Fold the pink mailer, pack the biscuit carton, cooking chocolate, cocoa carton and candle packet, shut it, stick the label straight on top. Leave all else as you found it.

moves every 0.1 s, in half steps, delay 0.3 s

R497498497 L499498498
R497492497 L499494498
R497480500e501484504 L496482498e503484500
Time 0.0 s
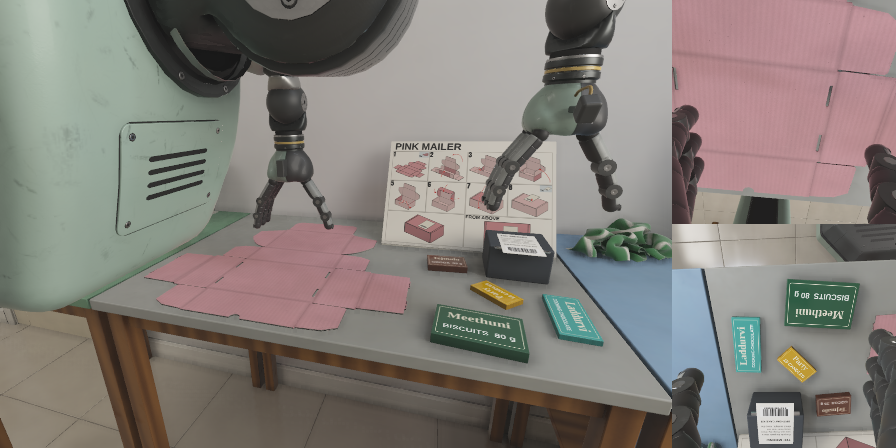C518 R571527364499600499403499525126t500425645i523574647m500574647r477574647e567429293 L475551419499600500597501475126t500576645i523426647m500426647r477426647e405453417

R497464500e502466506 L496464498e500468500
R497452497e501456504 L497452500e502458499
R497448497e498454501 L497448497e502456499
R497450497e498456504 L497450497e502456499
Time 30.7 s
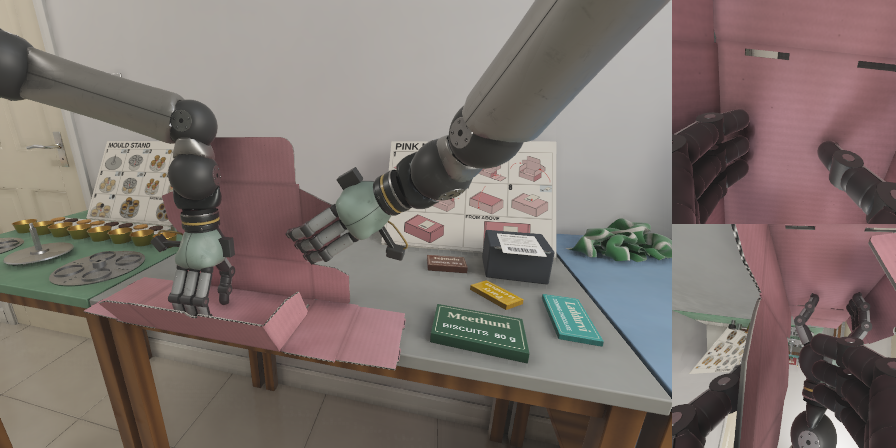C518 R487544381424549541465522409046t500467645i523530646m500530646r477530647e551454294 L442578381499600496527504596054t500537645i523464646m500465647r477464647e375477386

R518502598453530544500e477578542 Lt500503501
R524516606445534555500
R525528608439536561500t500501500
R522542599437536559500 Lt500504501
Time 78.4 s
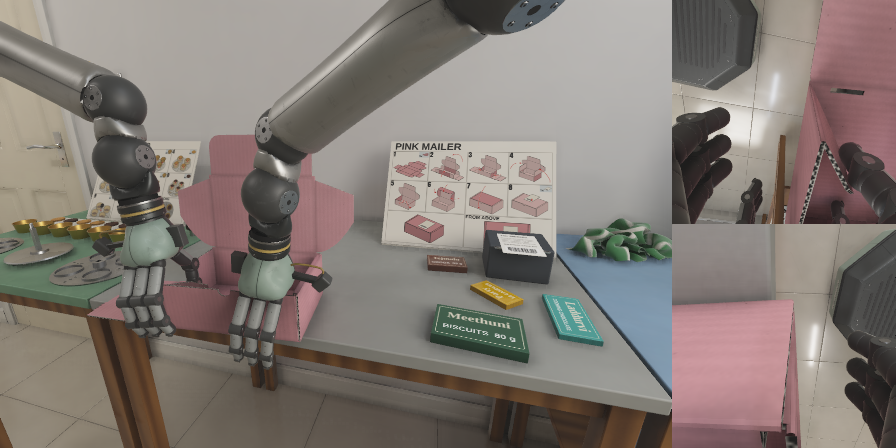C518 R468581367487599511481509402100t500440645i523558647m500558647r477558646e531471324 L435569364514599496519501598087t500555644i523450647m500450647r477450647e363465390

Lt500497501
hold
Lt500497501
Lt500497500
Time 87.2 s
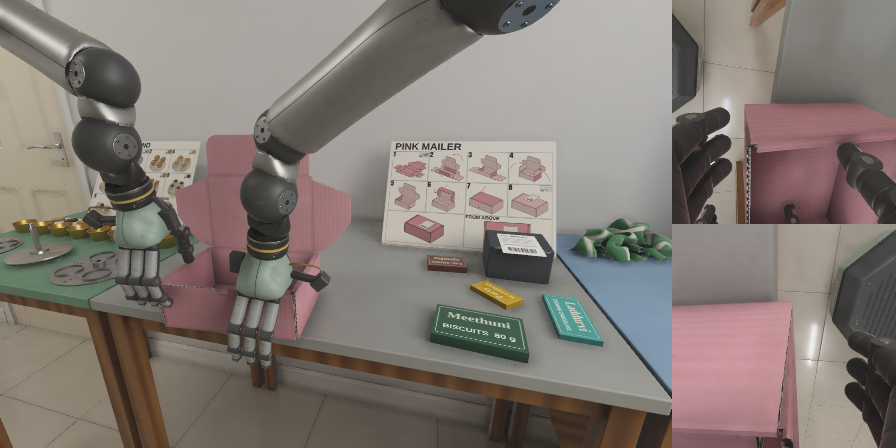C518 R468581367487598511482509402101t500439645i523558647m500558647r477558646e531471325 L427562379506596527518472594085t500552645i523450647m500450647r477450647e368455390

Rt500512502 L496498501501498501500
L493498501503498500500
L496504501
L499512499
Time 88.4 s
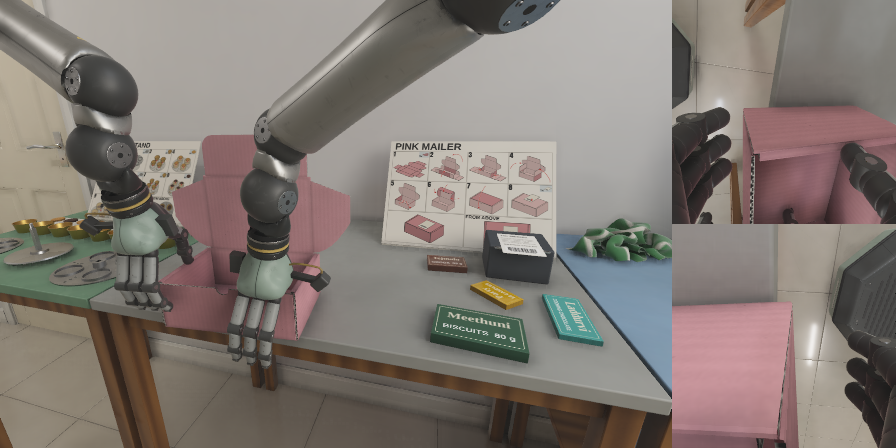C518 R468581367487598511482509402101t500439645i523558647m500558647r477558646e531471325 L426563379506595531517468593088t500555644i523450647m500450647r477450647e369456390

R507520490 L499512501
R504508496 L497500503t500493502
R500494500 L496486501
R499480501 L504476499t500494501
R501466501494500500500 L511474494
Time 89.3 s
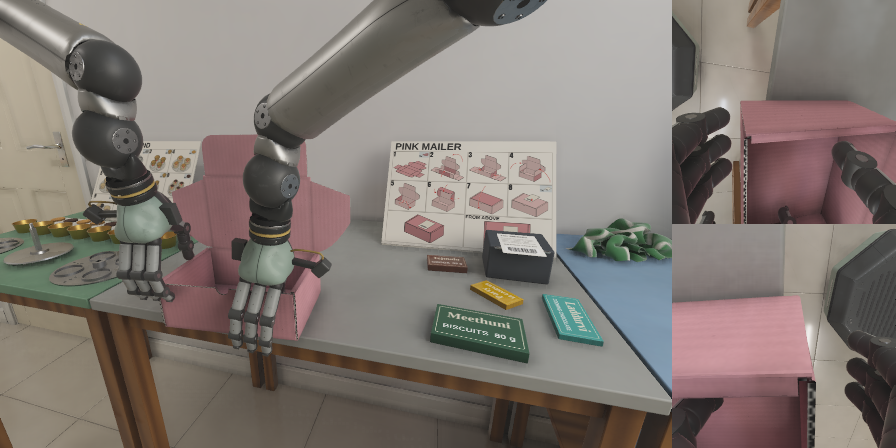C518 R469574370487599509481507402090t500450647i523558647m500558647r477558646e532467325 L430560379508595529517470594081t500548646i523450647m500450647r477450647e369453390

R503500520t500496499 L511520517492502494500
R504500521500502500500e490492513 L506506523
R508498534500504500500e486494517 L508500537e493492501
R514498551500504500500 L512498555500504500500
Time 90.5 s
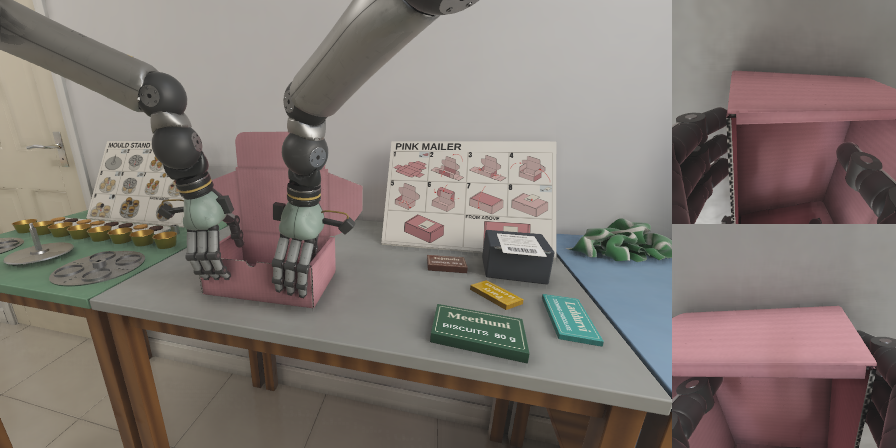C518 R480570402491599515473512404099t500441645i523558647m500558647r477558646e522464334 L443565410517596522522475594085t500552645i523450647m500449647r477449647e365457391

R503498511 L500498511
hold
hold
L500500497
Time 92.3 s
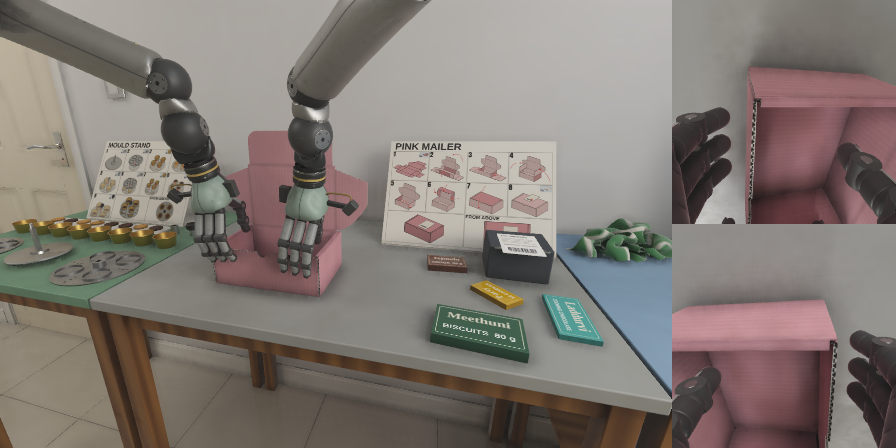C518 R482558404491598516471512405107t500437645i523562647m500562647r477563647e525456332 L442555412518596522524474594085t500552645i523450647m500449647r477449647e360449391

R547494422494550503500t500495500 L393480460479488507500
R541498428494552503500t500497499 L393478460480488506500
R539498434493554504500 L391478458480488506500
R539498434492556503500 L391478458480488506500e411486467
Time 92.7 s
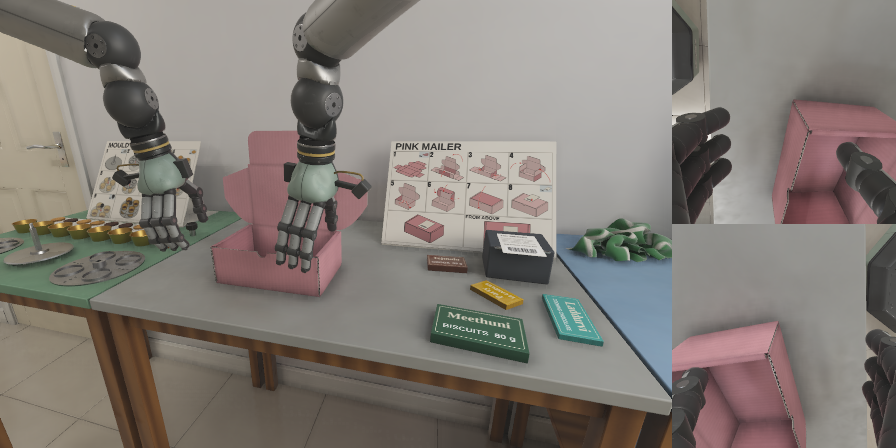C518 R490551386494599515448510415126t500427646i523573647m500574647r477574647e538454319 L420547401515598513517485597085t500552645i523450647m500449647r477449647e340445388

R541500434493556501500 L390480460483488506500
R541500437494554503500 L400482464487490504500
R540502435494554503500e526500452 L439490476492496503500
R541502434493556501500 L479496490
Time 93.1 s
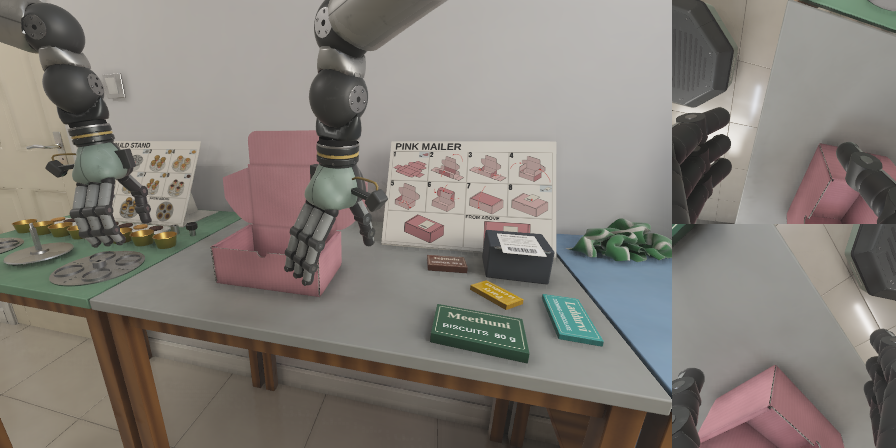C518 R498551373497599512421505439126t500425645i523575647m500574647r477574647e544455310 L400543394511599502509497600085t500552645i523450647m500449647r477449647e324443383

R544502437494556503500
R544504437493554504500
R543500435493554504500
R540496435494554503500
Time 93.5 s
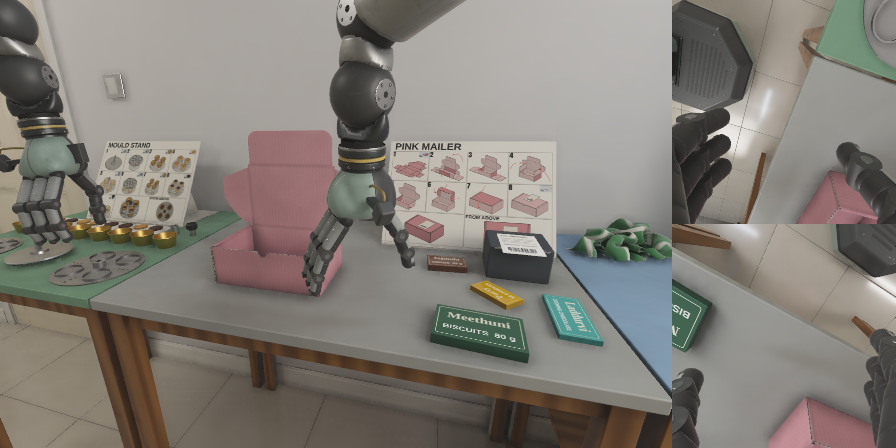C518 R507551359500600509403502476126t500425645i523575647m500574647r477574647e550455298 L386541388510599496505504600085t500552645i523450647m500449647r477449647e311442376

R540498432493554501500
R544500428493554501500
R551504418496544501500
R551508415496530501500
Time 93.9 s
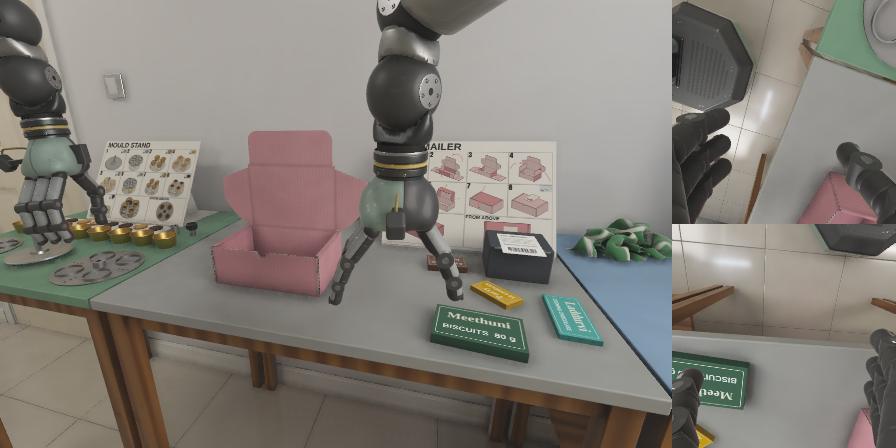C518 R517551345500600504402499518126t500424645i523575647m500574647r477574647e554457284 L386541389509600496505504600085t500552645i523450647m500449647r477449647e312443377

R531506444499516501500
R510502479
hold
hold
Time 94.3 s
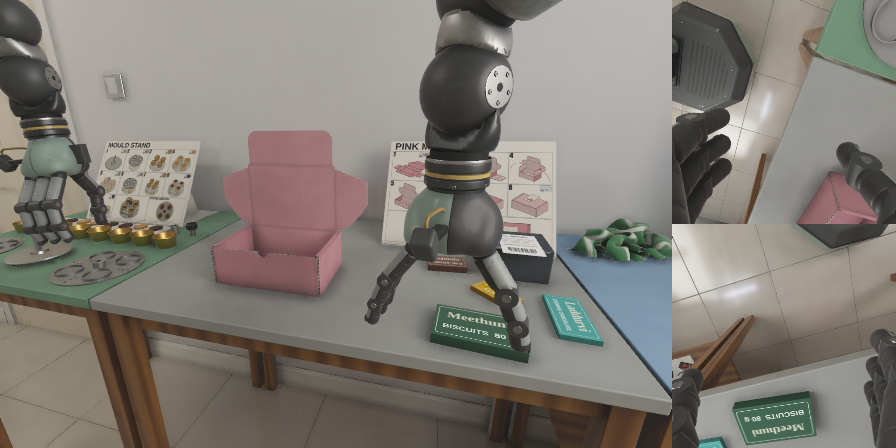C518 R529553327499600500414500551126t500424645i523574647m500574647r477574647e556458263 L386541389509600496505504600085t500552645i523450647m500449647r477449647e312442377

L499500499
hold
R499496499
R499496499 L497498497
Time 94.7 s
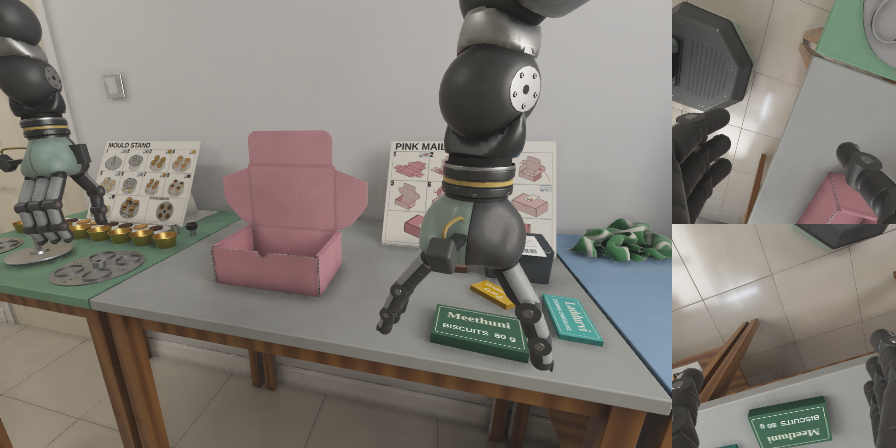C518 R529553326499600500414499551126t500424645i523574647m500574647r477574647e556458262 L386541389509600496505504600085t500552645i523450647m500449647r477449647e312443377

hold
hold
L499498499
hold
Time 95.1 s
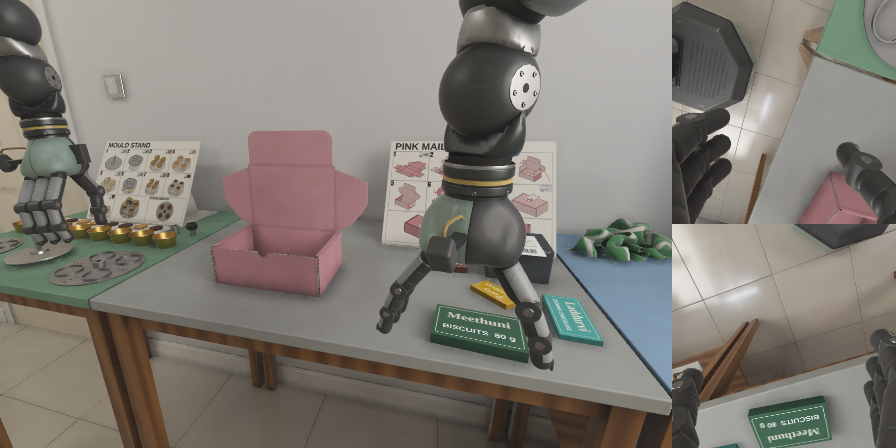C518 R529553326499600500414499551126t500424645i523574647m500574647r477574647e556458262 L386541388509600496505504600085t500552645i523450647m500449647r477449647e312443377

B503498502
B511490507
B523480514
B533472521
B541467526
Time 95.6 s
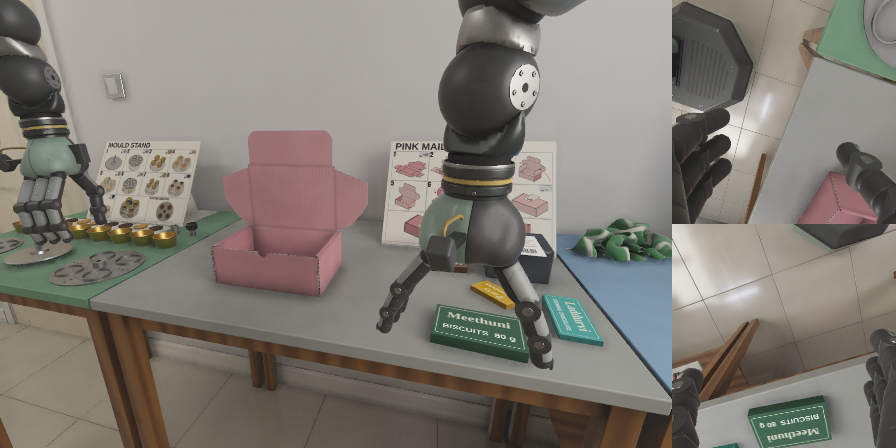C518 R529552326499600500414499551126t500424645i523574647m500574647r477574647e557458263 L386541389509600496505504600085t500552645i523450647m500449647r477449647e312442377

B544464527
B542465526
B536470523
B528477518
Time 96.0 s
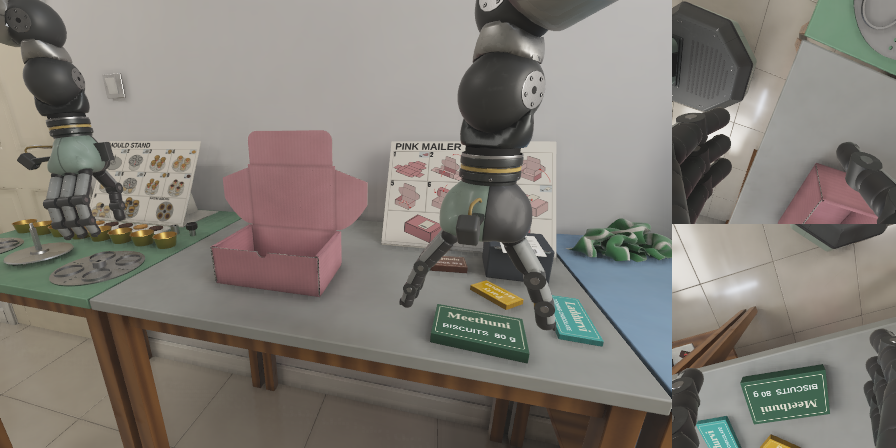C518 R540553342499600500411499546126t500424645i523574647m500574647r477574647e571458281 L394541396509600496499504600085t500552645i523450647m500449647r477449647e321443380

B516486511
hold
hold
hold
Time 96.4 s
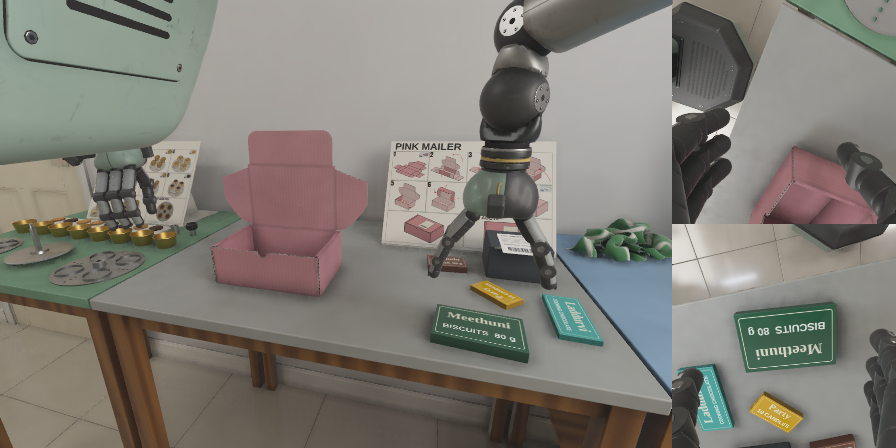C518 R554553364499600499408499539126t500424645i523574647m500574647r477574647e589458305 L404541407509600497492504600085t500552645i523450647m500449647r477449647e331443385

hold
hold
hold
hold
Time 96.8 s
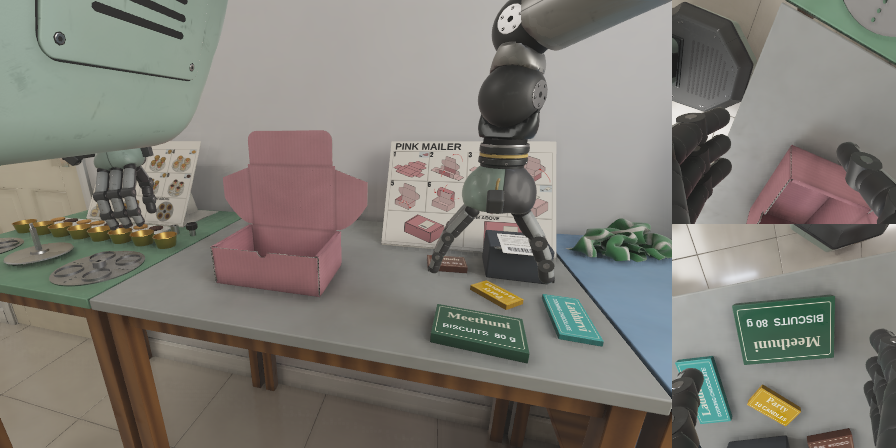C518 R553552364499600500408499539126t500424645i523574647m500574647r477574647e589458305 L402541406510599497491504600085t500552645i523450647m500449647r477449647e331442384

hold
hold
hold
Rt500499499m500501499r500501499
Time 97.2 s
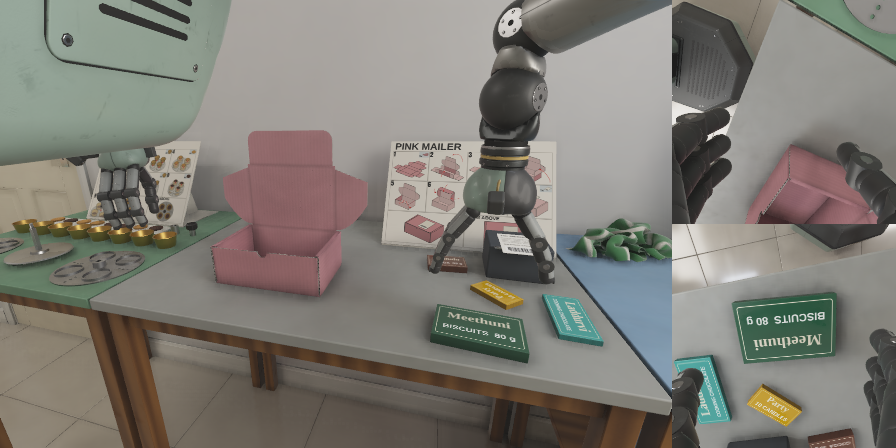C518 R554553365499600500408499539126t500424645i523574647m500574647r477574647e589458305 L403541407509600497491504600085t500552645i523450647m500449647r477449647e331442385

Rt500493496i500507496m500507496r500507496
Rt500483489i500517490m500518490r500517490
Rt500477484i500524485m500524485r500524485
Rt500478483i500522485m500522485r500522485
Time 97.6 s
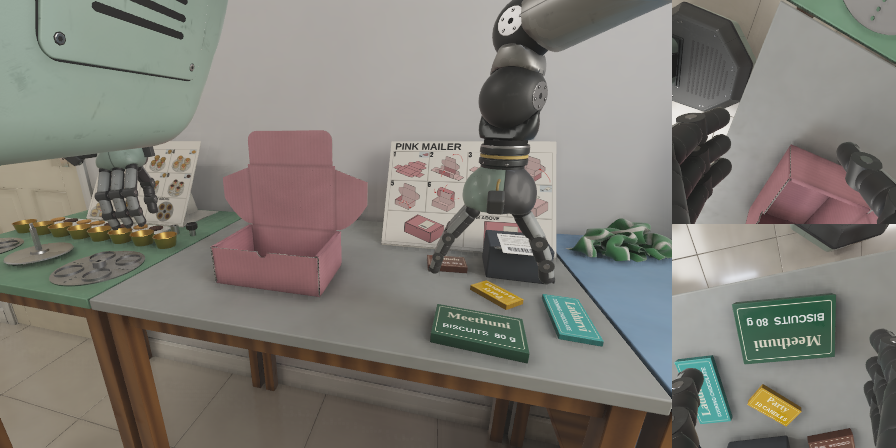C518 R554553364499600500408499539126t500424644i523575647m500574646r477575647e589458305 L403541407509600497491504600085t500552645i523450647m500449647r477449647e331442385

hold
hold
hold
hold
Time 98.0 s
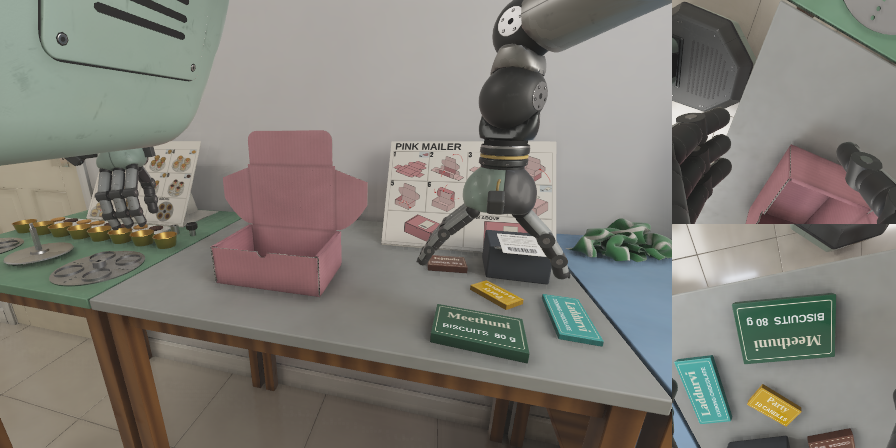C518 R554553364499600500408499539126t500405632i523596634m500596634r477596634e589458305 L403541407509600497491504600085t500552645i523450647m500449647r477449647e331442385

R497520500t500503503i500497502m500497502r500497502
R496542501502498499500t500507506i500493504m500493504r500493504
R494552499t500510509i500490506m500489506r500489506
R497550500t500512510i500489507m500488508r500489507
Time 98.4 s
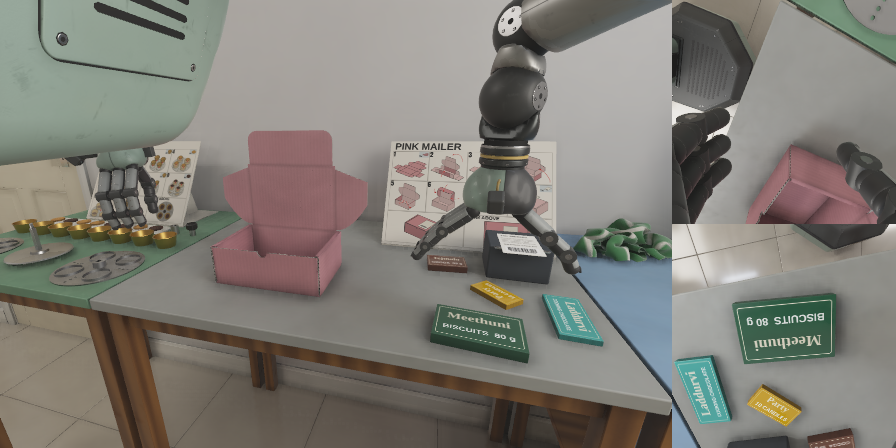C518 R554553364499600500408499539126t500398625i523602629m500601629r477602629e589458305 L403541407509600497491504600085t500552645i523450647m500449647r477449647e331442385

R497548500500498500500t500511509i500489507m500495504
R497548500t500506504i500496502m500495503r500495503
R499548498t500504503i500496502m500496503r500495503
R499546498502500499500t500503502i500499501m500497502r500499501
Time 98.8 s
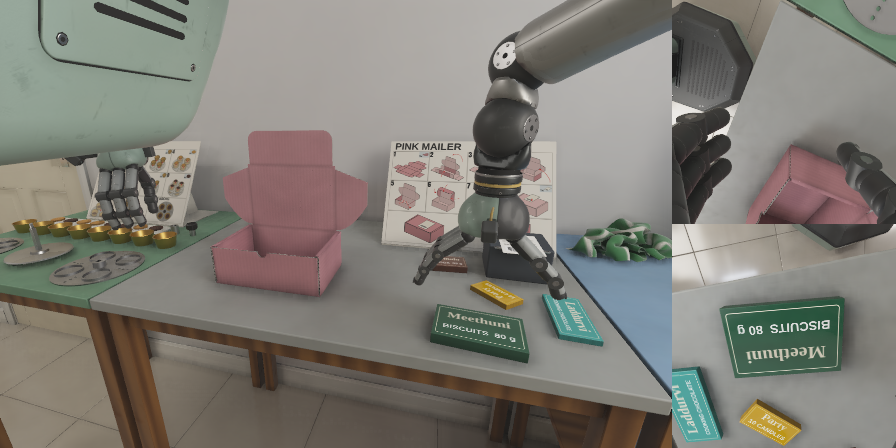C518 R553563365500600500408500538126t500406632i523593635m500591635r477592635e589461308 L403541407509600497491504600085t500552645i523450647m500449647r477449647e331442385

R499542498t500508504i500496502m500496502r500497501
R499534498t500501501i500499501m500499501r500499501
R499524498i500499501
R499516498r500500501
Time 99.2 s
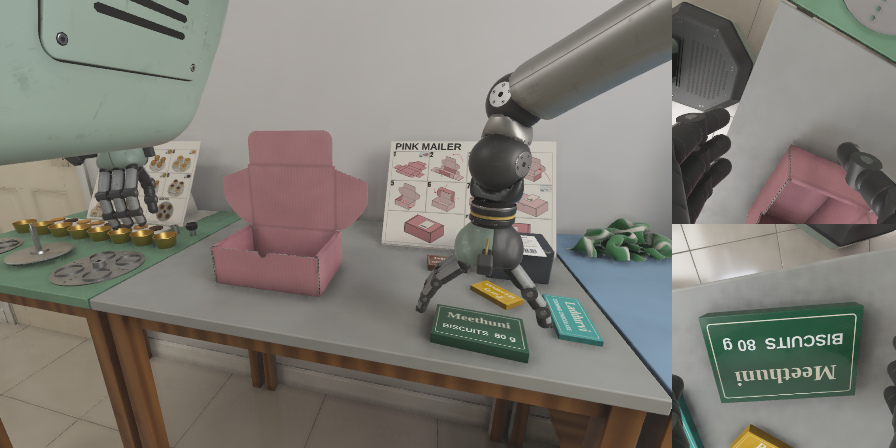C518 R553574365500600500407500537126t500412638i523587638m500586639r477586639e588465312 L403541407509600497491504600085t500552645i523450647m500449647r477449647e331442385

R500510497
R499504498
hold
R499498498
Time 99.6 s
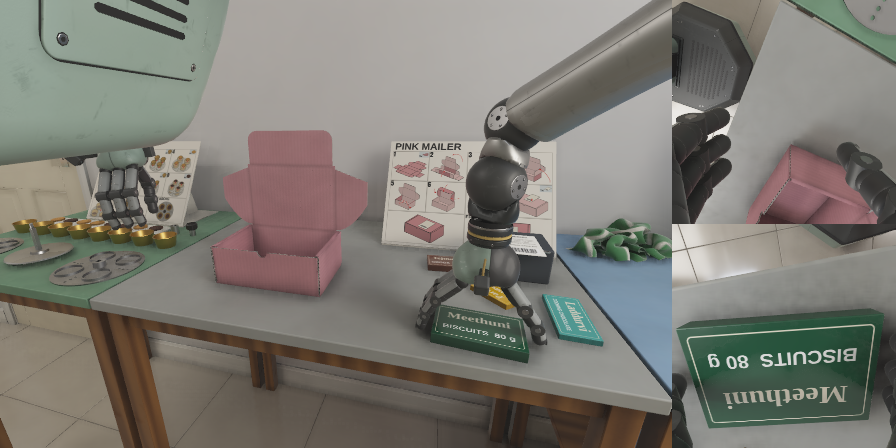C518 R553580365500600500407500537126t500414639i523585640m500585640r477586639e587467313 L403541407509600497491504600085t500552645i523450647m500449647r477449647e331442385

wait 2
Rt500506504i500497502m500495503r500496503
Rt500510506i500493505m500492505r500492505
Rt500512506i500490506m500489506r500489506
R499498498t500514504i500488505m500487505r500488505
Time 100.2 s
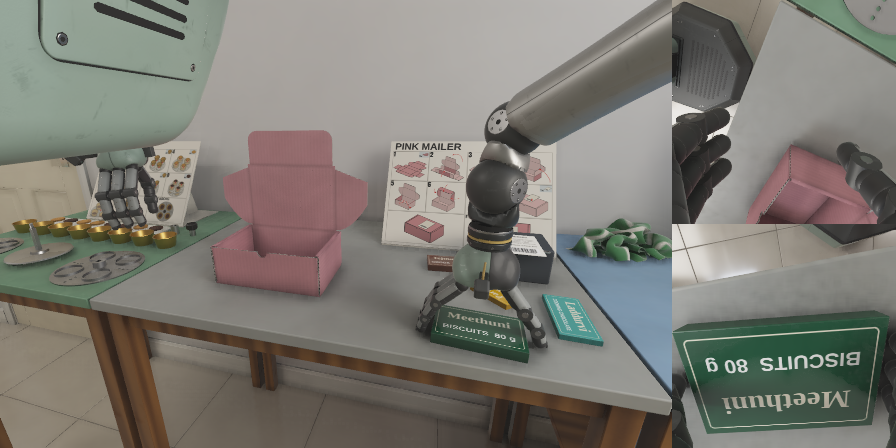C518 R553581365500600500407500537126t500413639i523585640m500585640r477585640e587467313 L403541407509600497491504600085t500552645i523450647m500449647r477449647e331442385

Rt500512503i500487504m500486503r500487503
Rt500498499i500488502m500492502r500492502
Ri500502500m500503500r500502500
Rt500503502i500501500m500502500r500502500
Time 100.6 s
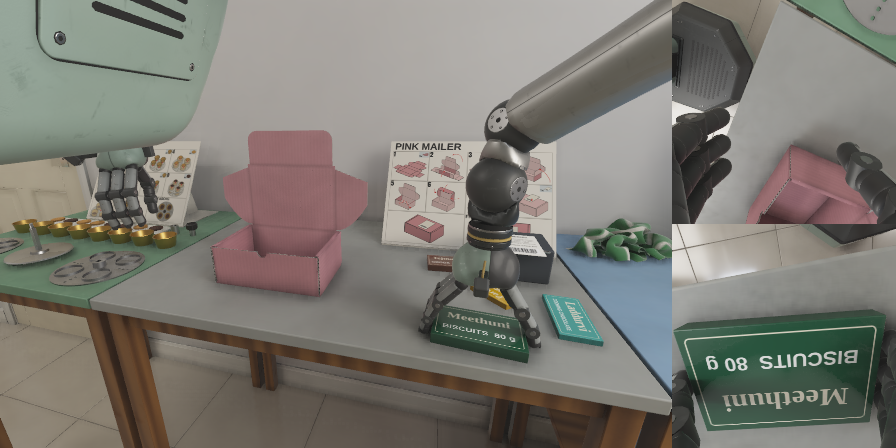C518 R552580365500600501407500537126t500424643i523576645m500576645r477576645e587467313 L403541407509599497491504600085t500552645i523450647m500449647r477449647e331442385

Rt500512505i500500501m500499501r500499501
Ri500494502m500494502r500494502
Rt500517507i500486505m500486505r500486505
Rt500517506i500485504m500485504r500485504
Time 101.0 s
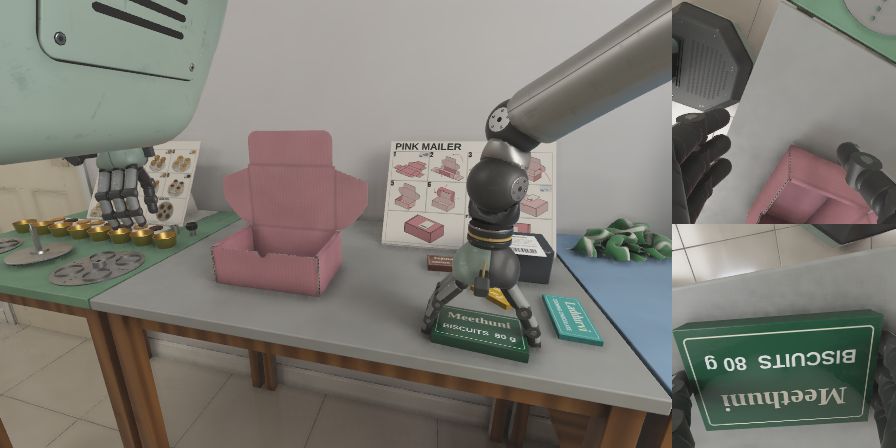C518 R553580365499600501407499537126t500421643i523576645m500576645r477576645e587467313 L403541407509600497491504600085t500552645i523450647m500449647r477449647e331443385

R500502497i500486504
Rt500517506i500488503m500489503r500489503
Ri500490503
hold
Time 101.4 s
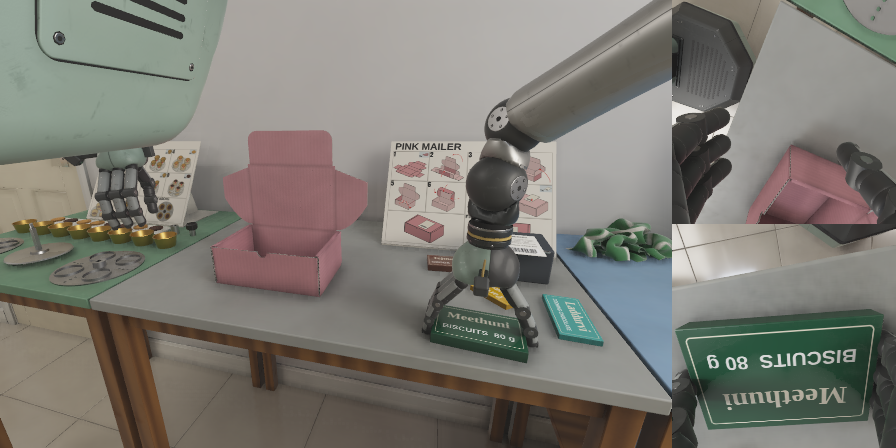C518 R552580365500600501407499537126t500423644i523573646m500573646r477573646e587467313 L403541407509599497491504600085t500552645i523450647m500449647r477449647e331442385

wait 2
R502496496
R502486496
R500472497
R494460502e501484502
R463450520e494484535
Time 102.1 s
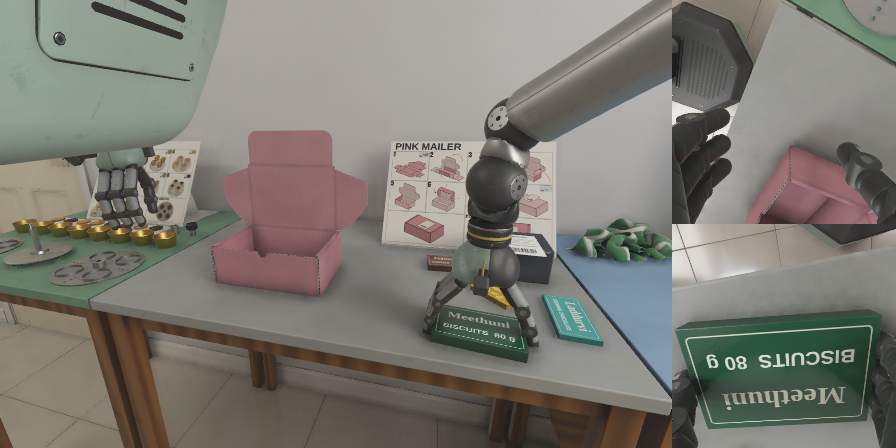C518 R553580365500600500407500537126t500423644i523572646m500572646r477572646e587467313 L403541407509599497491504600085t500552645i523450647m500449647r477449647e331443385

R434444542
R418442551500498500500
R414444549500496500500
R413446548e466484591
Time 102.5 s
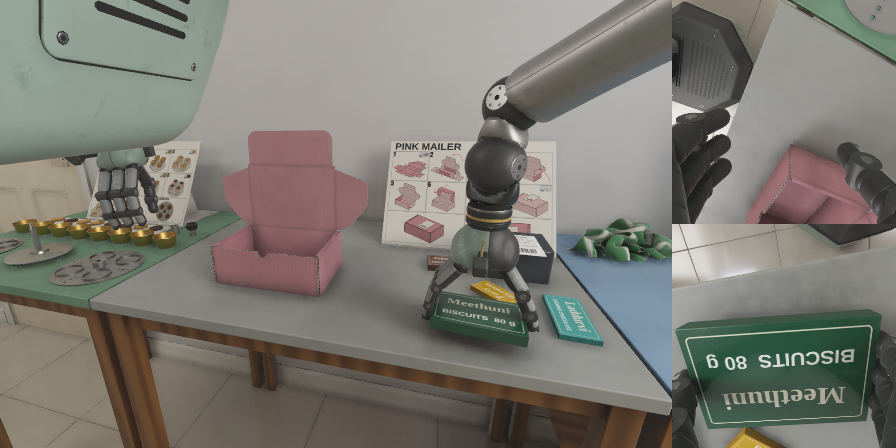C518 R550572367500600500407500538126t500423644i523572646m500572646r477572646e587464314 L403541407509600497491504600085t500552645i523450647m500449647r477449647e331442385

R412450546500496500500e458466597
R410454550e445450604 Le501498502
R410458553498496501500e436442601
R411466554e431452592
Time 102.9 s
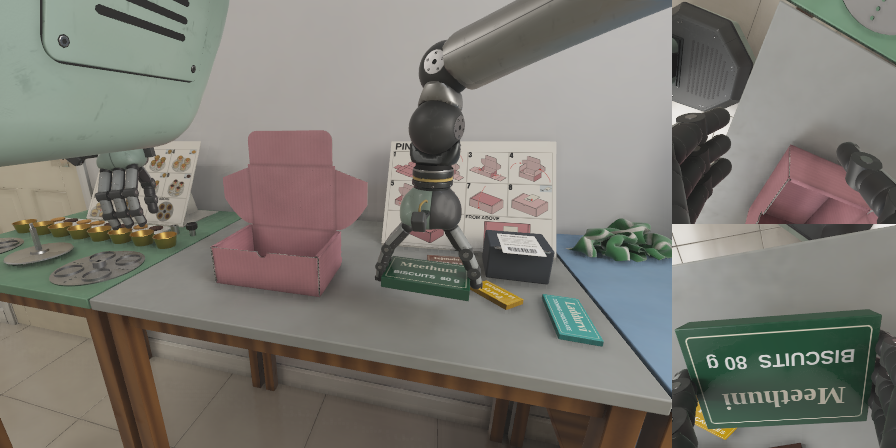C518 R529559379500600501407500536126t500423644i523572646m500572646r477572646e579459337 L403541407509600497491504600085t500552645i523450647m500449647r477449647e331442385

R410472557500496500500e424474585
R410480557e420492577
R409484556501496502500e417482570
R405490554501496502500e409472566
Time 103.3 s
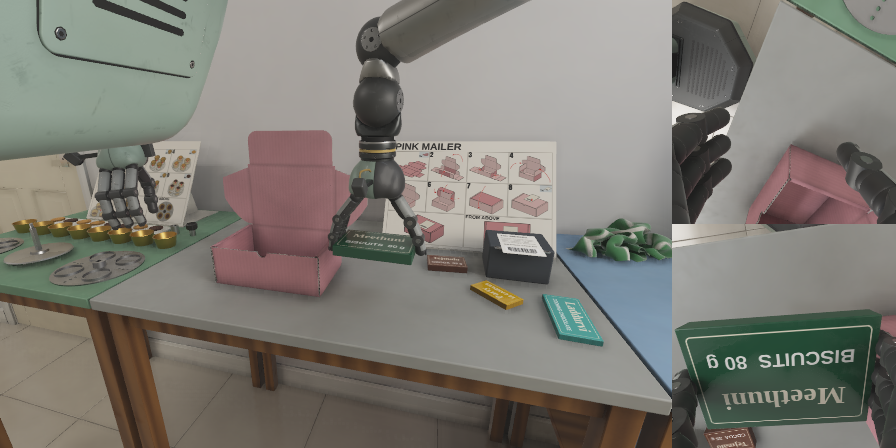C518 R510551391500600500406500533126t500423644i523572646m500572646r477572646e564449357 L403541407510599497491504600085t500552645i523450647m500449647r477449647e331442385

R405496554e401490562
R407502552500496500500e402506553
R405506554
R407508552
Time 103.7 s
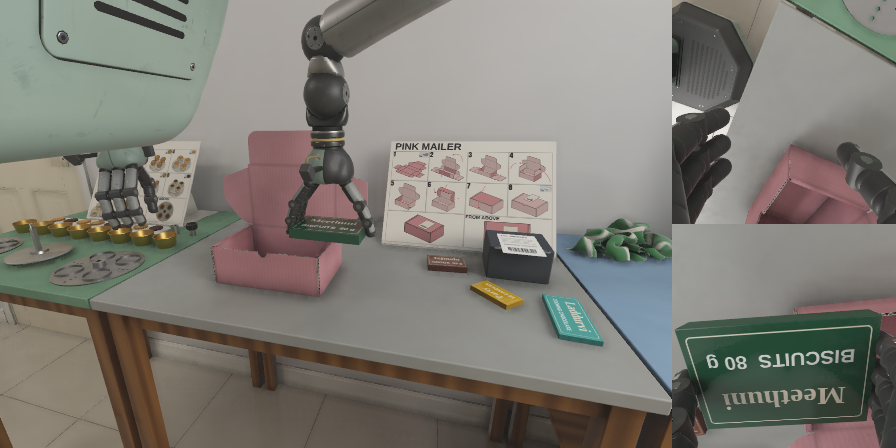C518 R492548402500600500405500531126t500423644i523572646m500572646r477572646e549446369 L403541407509600497491504600085t500552645i523450647m500449647r477449647e331442385

R413508548
R449504528
R483498508
R503498498
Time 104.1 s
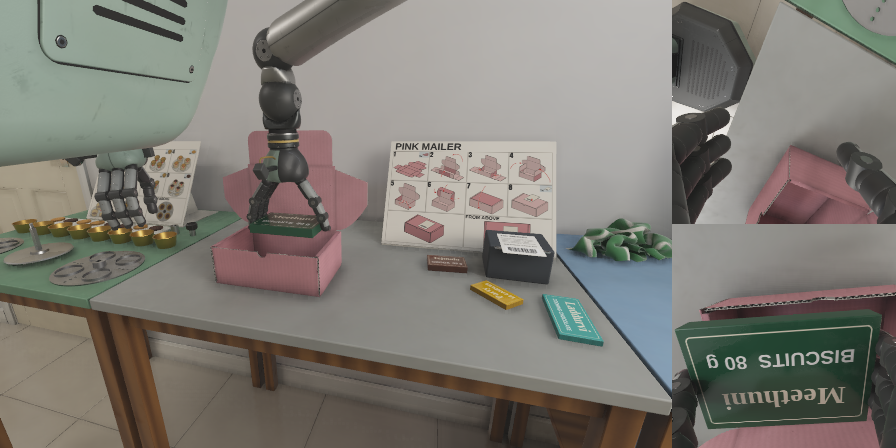C518 R470550415500600499404501529126t500423644i523572646m500572646r477572646e528448379 L403541407509599497491504600085t500552645i523450647m500449647r477449647e331442385

hold
R503498498501498502500
hold
R502506506t500516506
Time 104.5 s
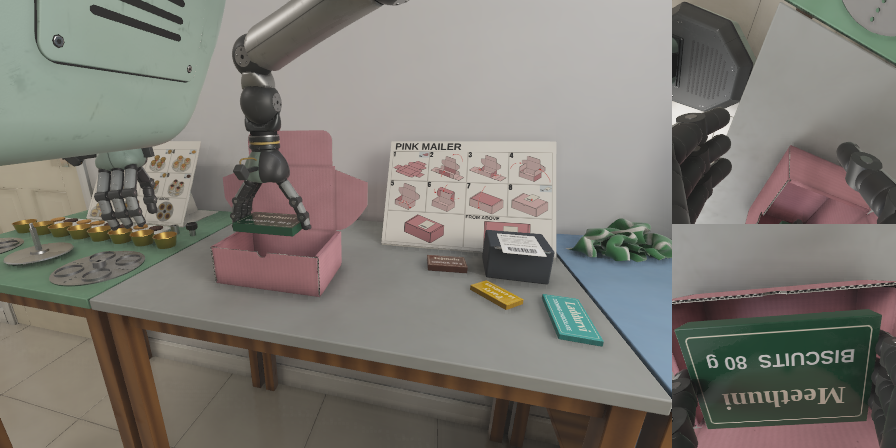C518 R463551419500600500404500529126t500423644i523572646m500572646r477572646e520450381 L403541407510599497491504600085t500552645i523450647m500449647r477449647e331442385

R507518520
R508534521
R506548511
R504558502e484534505
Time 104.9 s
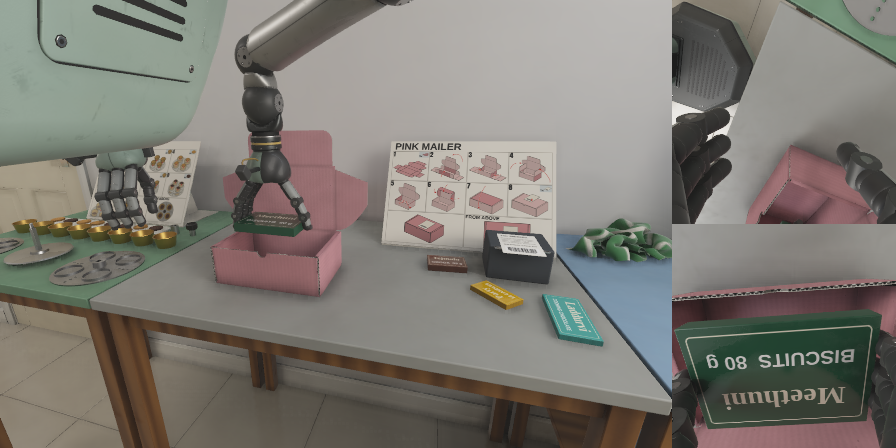C518 R464551420500600500404500528126t500422644i523572646m500572646r477572646e520450381 L403541407510599497491504600085t500552645i523450647m500449647r477449647e331442385

R503560498e484534502
R502558496502500499500
R502558496
R500552497
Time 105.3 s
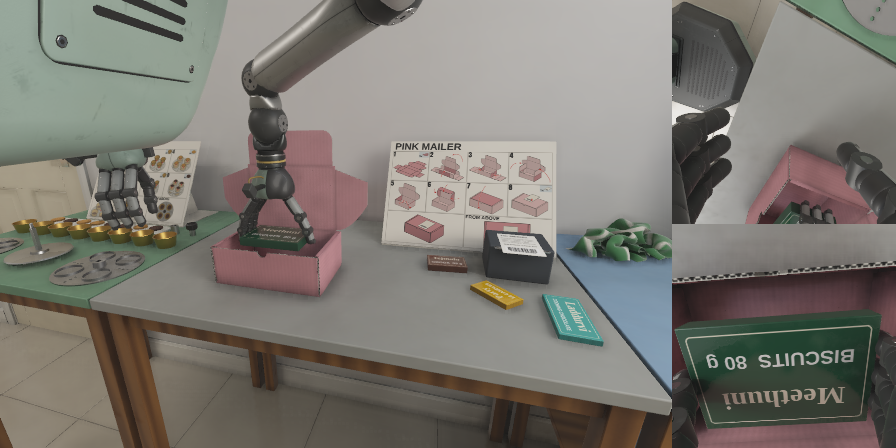C518 R465564423500600500404500528126t500422644i523572646m500572646r477572646e516458382 L403541407510599497491504600085t500552645i523450647m500449647r477449647e331442385

R502538499
R503524498
R502514496
R500508497
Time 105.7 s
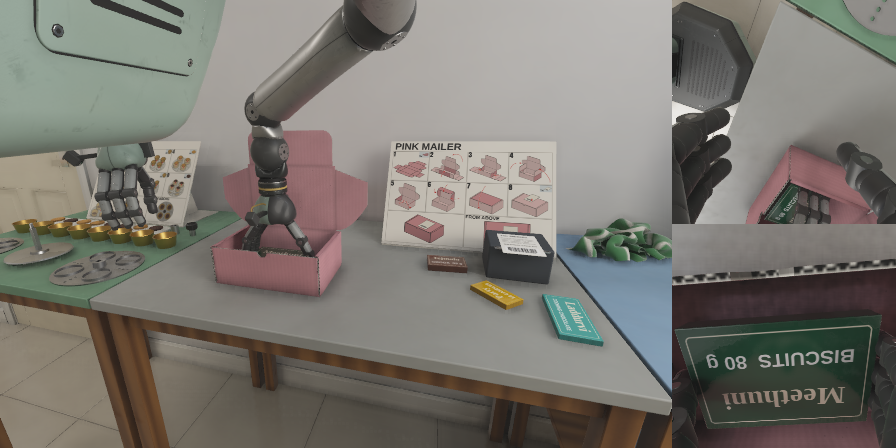C518 R465575423500600500404500528126t500422644i523572646m500572646r477572646e514464382 L403541407510599497491504600085t500552645i523450647m500449647r477449647e331442385

R500504497
R500502497
R502500499
hold
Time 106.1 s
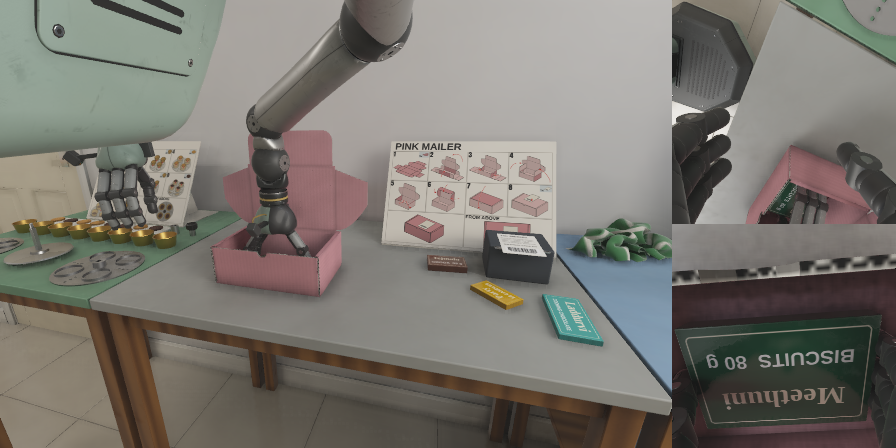C518 R465579423500600500404500528126t500422644i523572646m500572646r477572646e513467382 L403541407510599497491504600085t500552645i523450647m500449647r477449647e331442385

hold
Rt500512504i500493502m500493502r500492502
Rt500504502i500498501m500498501r500497501
Rt500499500i500501500m500501500r500501500
hold
R500500497t500501500i500501500m500501500r500501500
